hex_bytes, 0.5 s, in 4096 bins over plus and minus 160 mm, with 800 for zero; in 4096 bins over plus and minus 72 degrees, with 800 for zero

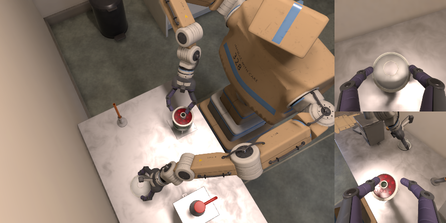R 47 1072 432, -13 77 -63, -98 0 20, 47, tips 0 -32 146, 0 31 147. L -109 1234 152, -57 82 -8, -15 0 99, 81, tips 0 51 146, 0 -47 147. Base. Camera 2038, 0 93 37, 100 0 0

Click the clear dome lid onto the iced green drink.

9A3D01738800800800A378008008008007F08037FB80880D8008008008018007B97FA8008507FE800800800
